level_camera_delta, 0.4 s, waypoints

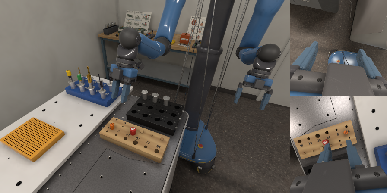R -98 369 491, -20 92 -32, -85 0 53, 37. L 474 436 541, -16 93 -34, -91 0 42, 94. Base. Camera 1449, 1 60 80, 100 -1 0

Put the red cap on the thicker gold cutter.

R546573459500485500500 L500500500 B500500500
